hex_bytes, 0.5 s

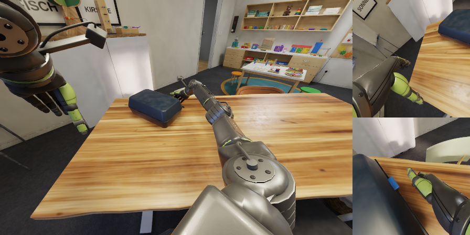R -25 447 739, -64 74 -21, -3 25 97, 0, tips 64 96 79, 23 81 105, 5 84 111, -13 78 106, -31 69 91. L -251 182 231, 0 100 0, 72 0 -70, 96, tips 15 12 123, 21 -106 124, 4 -106 125, -13 -107 122, -28 -104 102. Camera 492, 0 61 79, 100 0 0

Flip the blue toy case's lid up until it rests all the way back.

80F7EB7F3800800800FFF800800800800800800800800800800800800800800800800800800800800800000800800800800800800800800800800800800800800800
